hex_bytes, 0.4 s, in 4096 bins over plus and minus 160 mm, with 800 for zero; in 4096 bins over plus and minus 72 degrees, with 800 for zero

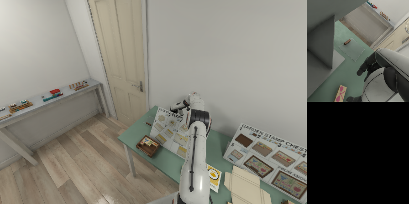R 208 756 799, 2 100 -5, -90 4 44, 44, tips 22 21 177, 21 112 178, 9 62 106, -14 57 94, -30 55 85. Base. Camera 845, 0 57 82, 100 0 0

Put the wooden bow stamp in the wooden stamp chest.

8506D68F17BD7BD746ACF800800800800800800800800800800800800800800800800800800
